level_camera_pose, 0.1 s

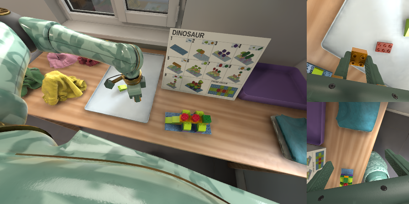R 558 151 72, 0 100 0, 24 0 -97, 110. L -77 410 258, 0 100 0, -19 0 98, 31. Base. Camera 507, 0 87 49, 100 0 0
R639538268500600500524500403110 L481602314500600500481500598031 B500500500

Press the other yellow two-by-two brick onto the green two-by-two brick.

R640538268500600500524500403110 L494601313500600500486500599021
